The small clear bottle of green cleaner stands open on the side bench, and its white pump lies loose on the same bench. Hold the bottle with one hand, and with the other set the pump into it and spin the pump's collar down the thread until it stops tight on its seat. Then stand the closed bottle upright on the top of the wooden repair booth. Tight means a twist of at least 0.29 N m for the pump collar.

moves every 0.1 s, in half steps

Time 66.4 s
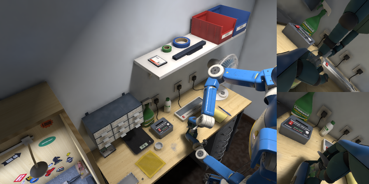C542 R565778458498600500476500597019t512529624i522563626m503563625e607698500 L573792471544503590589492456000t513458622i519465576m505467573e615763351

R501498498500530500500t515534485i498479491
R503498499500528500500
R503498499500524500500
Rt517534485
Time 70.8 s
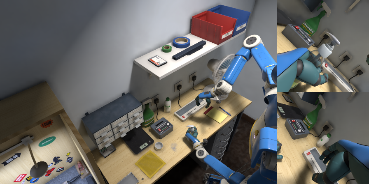C542 R589758494500600500416500555040t515519625i521574625m504574625e664665525 L573790471543503590590491457000t513458622i519465576m505467573e615762351

R502462497e497464501 L501462498e500460504
R502456497e500458500 L502456497e499458502
R501446498e503452499 L501446498e498456496
R499444497e505452499 L501444498e495458493
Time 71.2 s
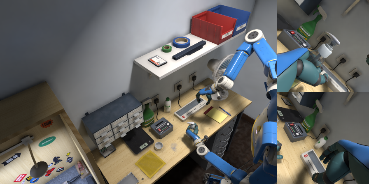C542 R590749494500600500416500555040t515519625i521574625m504574625e664656525 L573781471543503590590492457000t513458622i519465576m505467573e615754351

R500448496e503456499 L499448497e496458495
R502454497e500458500 L500454496e498456499
R502452497e500456500 L499452497e500456500
R501454498e500456500 L501454498e499456502
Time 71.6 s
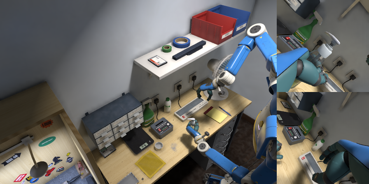C542 R589739493500600500416500555040t515519625i521574625m504574625e665647525 L572771471543503590590491457000t513458622i519465576m505467573e615745350

R501454498e500456500 L501452498e499456502
R502456497e497458501 L502456497e501456503
R500452496e500456500 L501452498e499456502
R500454496e500458500 L501454498e499456502
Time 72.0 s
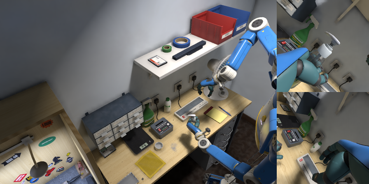C542 R589730493500600500416500555040t515519625i521574625m504574625e665638525 L573762471543503590590491457000t513458622i519465576m505467573e615736350

R501452498e500456500 L501452498e497456501
R501456498e500456500 L502456497e499456502
R501454498e500456500 L502452497e498456499
R502454497e500456500 L499454497e499456502
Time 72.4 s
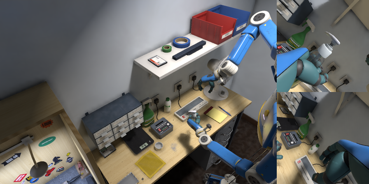C542 R590723494500600500416500555040t515519625i521574625m504574625e665629525 L573754471543503590590492457000t513458622i519465576m505467573e615727350

R502452497e500456500 L499452497e499456502
R500454496e498458499 L501456498e501456503
R500454496e500458500 L502456497e499458502
R501454498e500456500 L502454497e499456502
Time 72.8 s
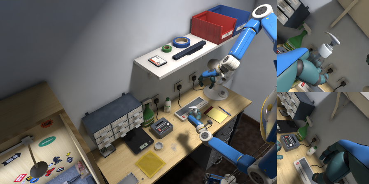C542 R589714493500600500416500555040t515519625i521574625m504574625e664620525 L573745471543503590590492457000t513458622i519465576m505467573e615718350

R501452498e500454500 L500450496e498456499
R502454497e500456500 L501452498e499456502
R500454496e500458500 L501454498e499456502
R500454496e500458500 L501454498e499456502
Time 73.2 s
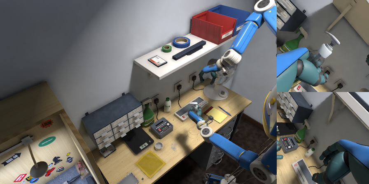C542 R589704493500600500416500555040t515519625i521574625m504574625e665611525 L573735471543503590590491457000t513458622i519465576m505467573e615709350

R501454498e500456500 L502454497e499456502
R502456497e500456500 L500456496e499456502
R502458497e497458501 L500458496e500456504
R500464496e493462500 L501464498e501456510
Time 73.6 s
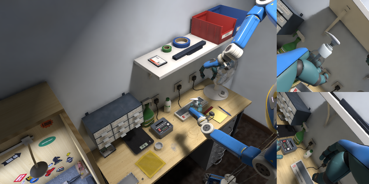C542 R590695493500600500416500555040t515519625i521574625m504574625e664602525 L572727471543503590590492457000t513458622i519465576m505467573e615700350

R501474498e495472501 L501474498e502466508
R501484498 L501486498e500482504
hold
hold
R500496496
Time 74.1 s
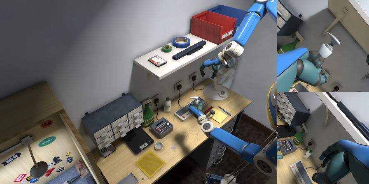C542 R589693494500600500416500555040t515519625i521574625m504574625e664599525 L573725471543503590590491457000t513458622i519465576m505467573e615696352

hold
hold
hold
B502505496
B505516489
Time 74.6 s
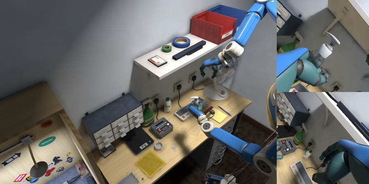C542 R590693494500600500417500555040t515519625i521574625m504574625e663599525 L573725471544503590590492456000t513458622i519465576m505467573e615696351

B510529481
B514540473
B518549467
B521556462
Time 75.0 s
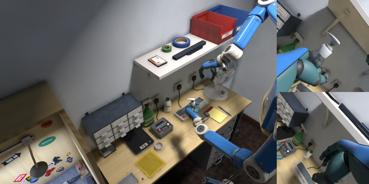C542 R587693488500600499421500561040t515519625i521574625m504574625e660599514 L568725467550504587586492450000t513458622i519465576m505467573e600696343

B523560459
B524562457
B523560458
B521556461
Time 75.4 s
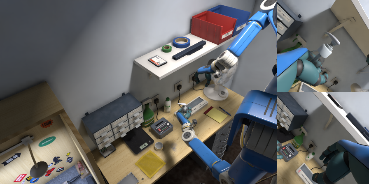C542 R576693476500600500429500570040t515519625i521574625m504574625e655599494 L555724457560503580580492440000t513458622i519465576m505467573e575696333

B519550465
B516541471
B512531478
B507520486
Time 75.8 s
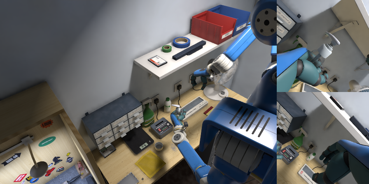C542 R569693470501600500436500576040t515519625i521574625m504574625e651599481 L547725453567503574574491433000t513458622i519465576m505467573e556696328

hold
hold
hold
L510496503
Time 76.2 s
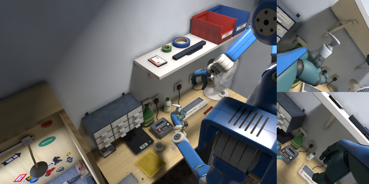C542 R571693471500600500436500577040t515519625i521574625m504574625e651598480 L548724454568503573573492433000t513458622i519465576m505467573e554696328

hold
hold
hold
hold
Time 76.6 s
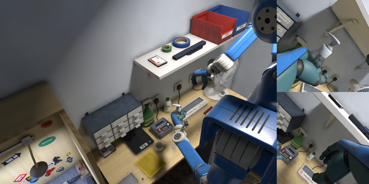C542 R570693471500600500436500577040t515519625i521574625m504574625e651599480 L548725454568503574573491433000t513458622i519465576m505467573e554696327

hold
hold
L501494498500498500500
L483484497498492499500
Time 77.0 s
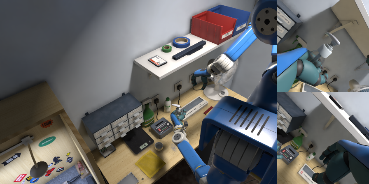C542 R570693471500600500436500577040t515519625i521574625m504574625e650599480 L547724454567503574574491433000t513458622i519465576m505467573e554696327

L461468491498484499500
L436452486498476499500
L422440482499470497500
L408430479501464498500
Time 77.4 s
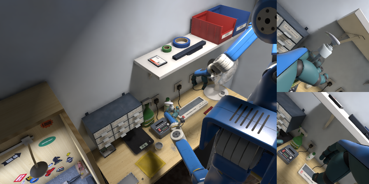C542 R571693471500600500436500577040t515519625i521574625m504574625e651599480 L533715452553504585585489448000t513458622i519465576m505467573e549696321

L402422477501460498500e404488462
L399420478500460500500e393480470
L402422477500462500500e413478482
L404420478500462500500
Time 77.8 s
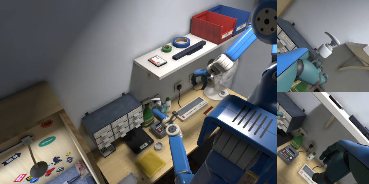C542 R570693471500600500436500577040t515519625i521574625m504574625e651599480 L512699449527503596596489473000t513458622i519465576m505467573e530692314

L405418477502462501500
L405418477502462501500
L406418475500462500500
L404416474500464500500
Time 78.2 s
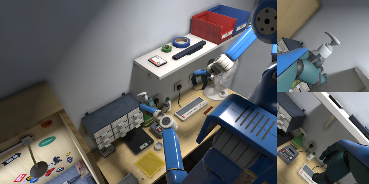C542 R570693471500600500436500577040t515519625i521574625m504574625e651598480 L491682445501503600599489499000t513458622i519465576m505467573e522689315

L403416471500464500500
L405418472500466500500
L406416471500466500500
L406416471500466500500
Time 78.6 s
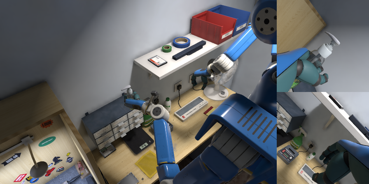C542 R570693471500600500436500577040t515519625i521574625m504574625e651599480 L470666439477504597597489523000t513458622i519465576m505467573e515686319

L407416469502468501500
L407416469502470501500
L405416468500470500500
L405416468500470500500
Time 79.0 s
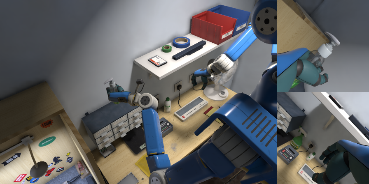C542 R570693471500600500436500577040t515519625i521574625m504574625e651598480 L450649434457503590590489543000t513458622i519465576m505467573e507682327

L406416466500472500500
L406418466500472500500
L406418466500474500500
L405420465500476500500
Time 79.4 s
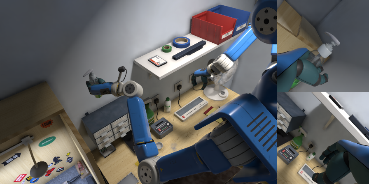C542 R570693471500600500436500577040t515519625i521574625m504574625e651598480 L429633427441503581580489559000t513458622i519465576m505467573e498674335

L401420463500476500500
L401424463500478500500
L397426463500478500500
L395434462500480500500
